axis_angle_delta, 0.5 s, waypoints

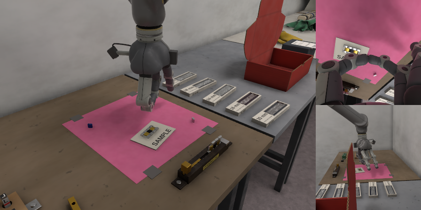R 658 122 58, 2 -4 -100, 36 -93 4, 0, tips 0 -12 158, 30 102 173, 0 8 160, -30 107 170. Base. Camera 316 577 379, 50 -71 -49, -82 -58 0

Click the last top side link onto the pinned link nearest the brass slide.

position: -11.2 2.6 0.0; rotation: 0.02 0.03 1.00 35.7; thumb: 0.0 1.4 -1.0; index: 0.0 -0.6 0.2; middle: 0.0 -2.2 -1.4; ring: 0.0 -0.9 0.4
base: 0.0 0.0 0.0
